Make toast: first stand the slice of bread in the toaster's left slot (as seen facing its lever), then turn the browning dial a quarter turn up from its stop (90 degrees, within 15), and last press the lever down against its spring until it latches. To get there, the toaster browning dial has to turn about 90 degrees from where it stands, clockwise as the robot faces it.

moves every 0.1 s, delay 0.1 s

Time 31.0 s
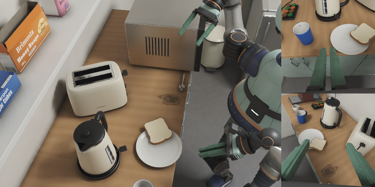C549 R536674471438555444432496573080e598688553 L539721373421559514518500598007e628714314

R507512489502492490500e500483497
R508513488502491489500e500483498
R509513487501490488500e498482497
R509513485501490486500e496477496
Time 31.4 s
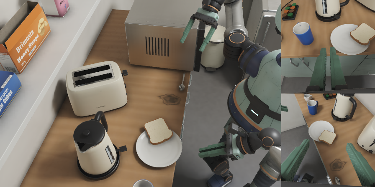C549 R539679466454565440423504564080e598681552 L539720373421559514518500598007e628714314

R510512485500490485500e495476495
R511511484499489485500e493476494
R510509484498490485500e492475493
R510507483497491483500e490472491
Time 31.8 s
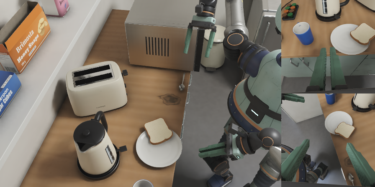C549 R544685460479573435417522551080e596671550 L539721373421559514518500598007e628714314

R509506483496491482500e487473490
R507505482495492482500e485474489
R503503482494494483500e483474487
R500502482493496483500e481475486
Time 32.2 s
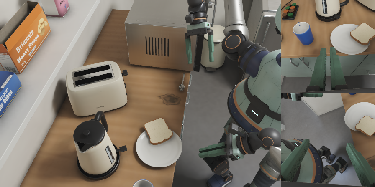C549 R547688452508571430420546538080e590659546 L539721373421559514518500598007e628714314

R497502482492498483500e480477485
R493503482492499483500e477478483
R488504482492501484500e475480482
R484506483492504485500e474483482
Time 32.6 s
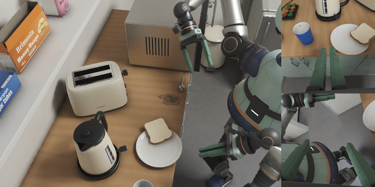C549 R546689444528558424434570529080e581648539 L539721373421559514518500598007e628714314

R481509483493506485500e473485481
R478513485494507487500e472488480
R475516486495508488500e471491479
R473519488496510489500e471493479
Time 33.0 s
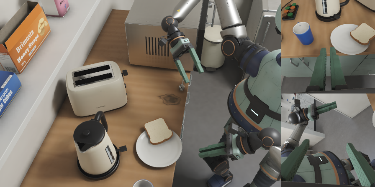C549 R538693437534543416454585525080e568641530 L539721373421559514518500598007e628714314

R472523490497511490500e472496480
R472527493498512491500e473499480
R472530496499512492500e473502481
R474533498501512494500e474503482
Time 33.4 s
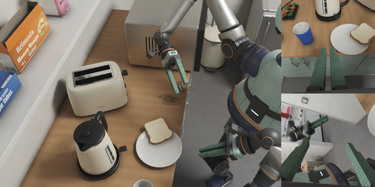C549 R526703432526534410472592527080e556639521 L539721373421559514518500598007e628714314

R476534500502511495500e476505483
R478535503503511495500e478507483
R480535505504510495500e480508485
R483533506505509496500e482508487
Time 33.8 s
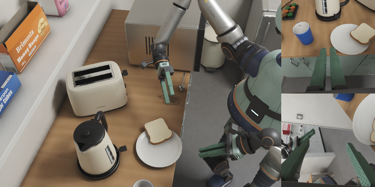C549 R515718432514534407486594532080e544642513 L539721373421559514518500598007e628714314

R486533507505509497500e483508488
R488530508504508498500e485508489
R490528508504507498500e487508490
R492525508505506498500e489508491
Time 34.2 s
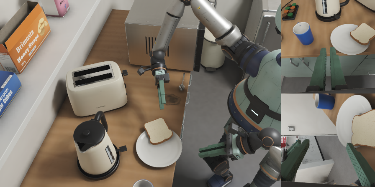C549 R508732435504540408495592540080e537646507 L539720373421559514518500598007e628714314

R494521507504505499500e491506493
R496516506503503499500e493505495
R497513505503502499500e495504496
R497509503502502500500e497503497
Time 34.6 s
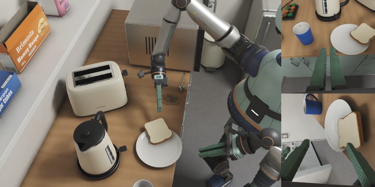C549 R505742438498545411501589545080e532649504 L539721373421559514518500598007e628714314

R499504502
R500501501
hold
hold
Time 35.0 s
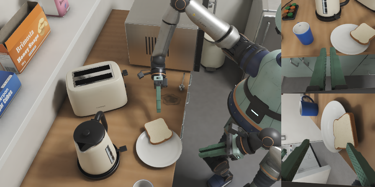C549 R504744439497547412501588547080e532650503 L539721373421559514518500598007e628714314

R500507503499500500460e497510510
R500515506498499500460e495520519
R499518508497499500460e493523517
R498518508497499500465e492522510
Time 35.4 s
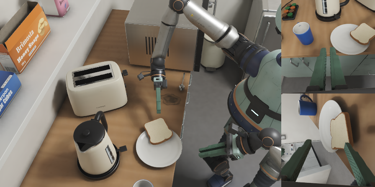C549 R504749441497545411501589545067e530654507 L539721373421559514518500598007e628714314

R499517507497499500500e493521508
R499517507497499500500
R499517507497499500500
R499517505498499500500
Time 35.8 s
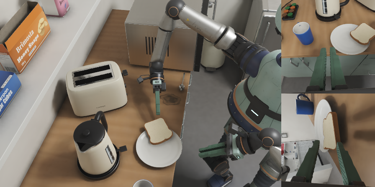C549 R504756444499541409500591541036e527664512 L539721373421559514518500598007e628714314

R499513496498499500500
R499508487
R500504482
R500501480500500500500e494504491
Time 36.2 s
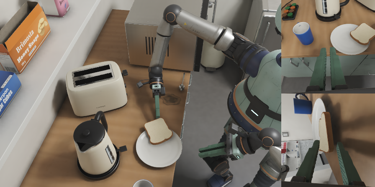C549 R503761442500538408500592538036e525671513 L539721373421559514518500598007e628714314

R500500479e494502489
R500500481e495502491
R500499489
hold
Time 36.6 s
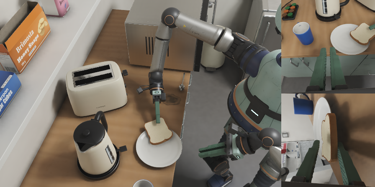C549 R503761433500538408500592538036e522673509 L539720373421559514518500598007e628714314

R500500500499500500500
R500500500499500500479
hold
hold
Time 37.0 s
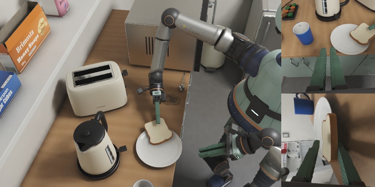C549 R503761433500537407500593537032e522673509 L539721373421559514518500598007e628714314

hold
hold
hold
R500500500500500500492
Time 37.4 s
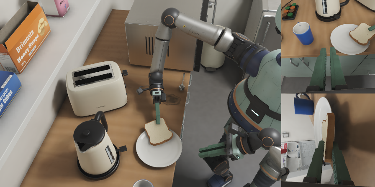C549 R503761433500537407500593537015e522673509 L539721373421559514518500598007e628714314

hold
hold
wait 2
R500500500500500500497
hold
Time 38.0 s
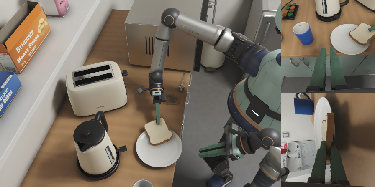C549 R503761433500537407500593537007e522673509 L539721373421559514518500598007e628714314

R500500500500500500503
hold
hold
hold
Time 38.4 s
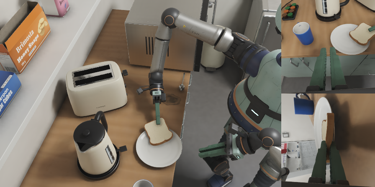C549 R503761433500537407500593537006e522673509 L539721373421559514518500598007e628714314

R500500500500500500497
hold
hold
R500500500500500500504
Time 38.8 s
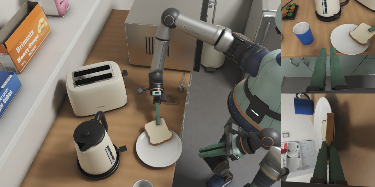C549 R503761433500537407500593537003e522673509 L539721373421559514518500598007e628714314

hold
hold
R500500500500500500497
hold
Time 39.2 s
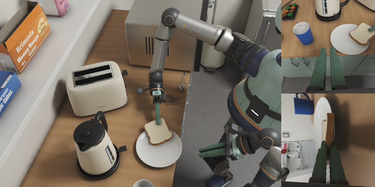C549 R503761433500537407500593537005e522673509 L539721373421559514518500598007e628714314

R498494501502500502500
R495485503504500505504
R496486502503500505500
hold
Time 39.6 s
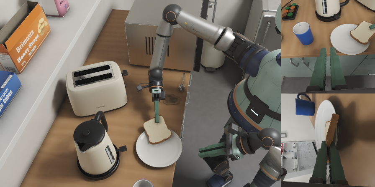C549 R502757434498540409496591541004e524669510 L539721373421559514518500598007e628714314

hold
R496490502503500503500
R493479503505499507500
R492474504506499509500
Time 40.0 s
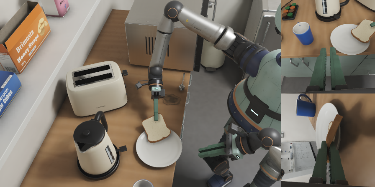C549 R501754434497543410492590544004e526665510 L538721373421559514518500598007e628714314

R491475505506499509500
R488469506508499511500e522468501
R486461507510499513500e529466506
R483457509511499514500e532468508
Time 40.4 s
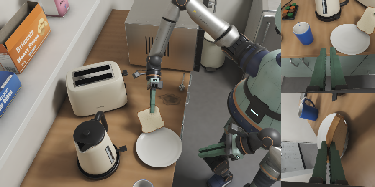C549 R496741436490552415477582553004e533652510 L538721373421559514518500598007e628714314

R482459510511499514500e531472504
R480461510511499514500e529475500
R480460510512500514500e527478497
R479458510512500514500e526479495
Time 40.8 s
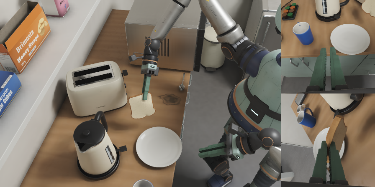C549 R488723441479563425460565565004e547640512 L539721373421559514518500598007e628714314

R479460511511500514500e522483493
R477463512512500513500e518487494
R475464513513500513500e513493499
R473468513513501512500e507498502
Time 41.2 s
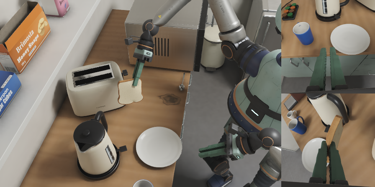C549 R478705446465569437449543575004e557632510 L539721373421559514518500598007e628714314

R471471515514502512500e502499501
R469476517514503511500e497500497
R466480518515504510500e492501493
R462485520516504508500e486502489
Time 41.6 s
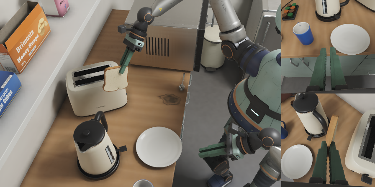C549 R465693452451574453447517583004e558631510 L539721373421559514518500598007e628714314

R458489522515505507500e480505487
R455496522513506504500e472511487
R455502521511507501500e466518487
R461506518508507499500e468520489
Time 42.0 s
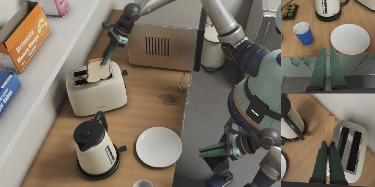C549 R446689462442577474453494588004e549634505 L539720373421559514518500598007e628714314

R471506514506505499500e474518492
R484503508503503500500e486511496
hold
hold
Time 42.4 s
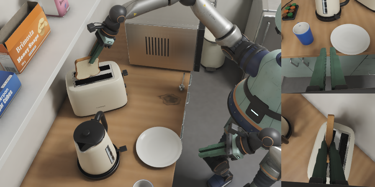C549 R436692467442580484459489590004e538642501 L539721373421559514518500598007e628714314

hold
hold
hold
hold
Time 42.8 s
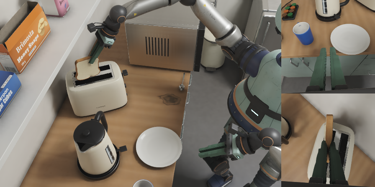C549 R436692467442580484459489590004e538642501 L539721373421559514518500598007e628714314

hold
hold
hold
hold
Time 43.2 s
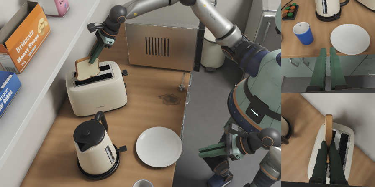C549 R436692467442580483459489590004e538642501 L539721373421559514518500598007e628714314

hold
hold
hold
R502504503500504500500e501500502
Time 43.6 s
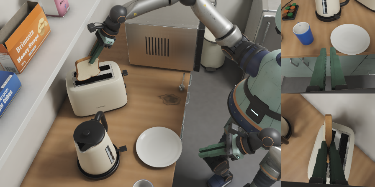C549 R436692467442580483459489590004e538642501 L539721373421559514518500598007e628714314

R504508507499509499500e502500505
R506510510497512499500e504498506
R507511511497514500500e505497505
R506512509498512500500e503499505
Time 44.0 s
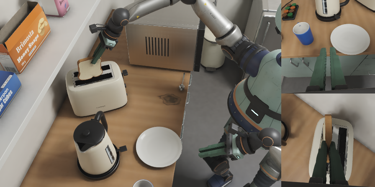C549 R438695470441580490472491596004e539641503 L539721373421559514518500598007e628714314

R504513507499510500500e500502505
R502515504e497506506
R501517501500502499500e495510507
R500518500500500498500e493512508
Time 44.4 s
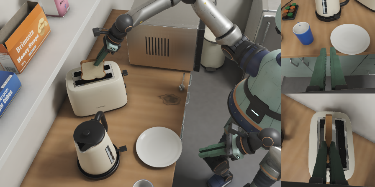C549 R439701472440580495483493598004e539642505 L539721373421559514518500598007e628714314

R499519500500499498500e492512507
R499521500500497498500e492511505
R499522500501496497500e492511503
R498522500501495496500
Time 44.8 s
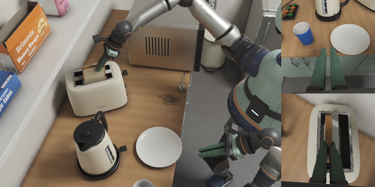C549 R439710472443582494480493598004e536647508 L539721373421559514518500598007e628714314

R498520501501495496500
R499512500500497497500
R500504500
hold
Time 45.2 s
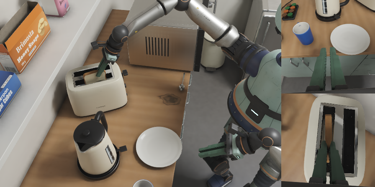C549 R438717472448585492475494597004e533652508 L539721373421559514518500598007e628714314

hold
hold
hold
hold
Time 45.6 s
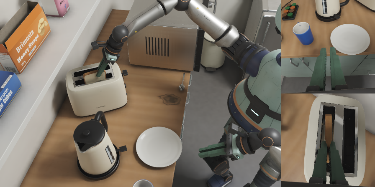C549 R438717473448585492475494597004e532652509 L539721373421559514518500598007e628714314

hold
R500500500500500500526
hold
hold
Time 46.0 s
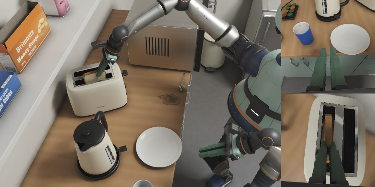C549 R438717473448585492475494597009e532652509 L539721373421559514518500598007e628714314

hold
hold
hold
hold
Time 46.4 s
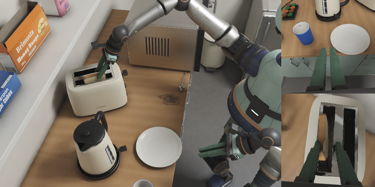C549 R438717473448585492475494597030e532652509 L539721373421559514518500598007e628714314

hold
R506489501
R513478502501500500504
R524476505503500501500
R534481507504499502503
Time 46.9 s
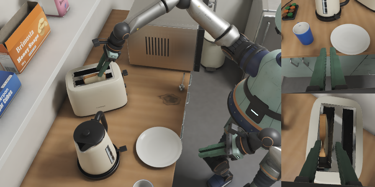C549 R441712473447585492475493597032e535650510 L538721373421559514518500598007e628714314

R543493511506499503500
R547504514509499504500e533491525
R549509514510498505500e531496525
R548512513510498505500e529501525
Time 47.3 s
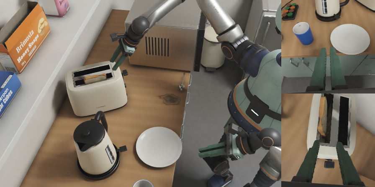C549 R459708477443582499474483595035e549643519 L539721373421559514518500598007e628714314

R546515514511498505500e525502520
R541521514513498506503e516507517
R526529513515497507500e499507507
R511536512516496507500e483507496
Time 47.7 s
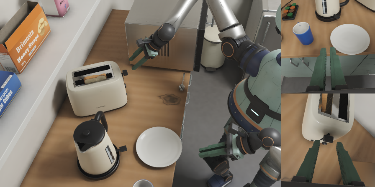C549 R479715483435576510473464589038e559644529 L539721373421559514518500598007e628714314

R499540510516496508500e468512489
R493541508516496508500e458521487
R490539507515497508500e456528487
R489536506514497508503e460536489
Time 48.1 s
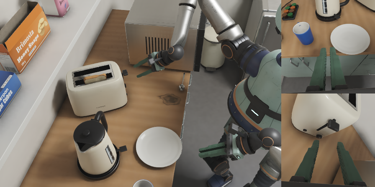C549 R480732488426563523474441576038e547650526 L539721373421559514518500598007e628714314

R488535506513496507500e465536487
R487535506513496507500e466531478
R487534505513497507500e466525467
R489531503511497505500e472523467
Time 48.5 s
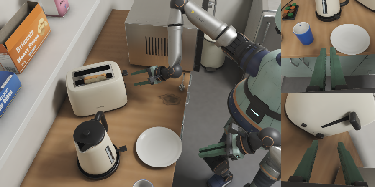C549 R475748491418548532479423561041e530665518 L539720373421559514518500598007e628714314

R492524502508497504500
R496511501504498502500
R499503500
hold
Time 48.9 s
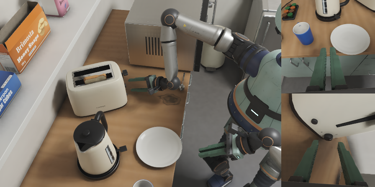C549 R471758492414538534483415550041e522673508 L538721373421559514518500598007e628714314

hold
R496503503498500499497e500496498
R491505506495499499500e499489489
R488506507495498500500e496485477
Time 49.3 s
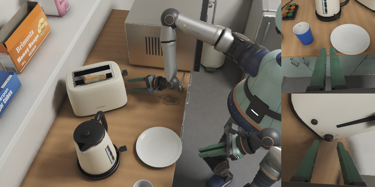C549 R470758493414539533482416552038e522672507 L539720373421559514518500598007e628714314

R488505506496498500495e495486471
R489505505e496493479
R491504504e498499491
Re499500497
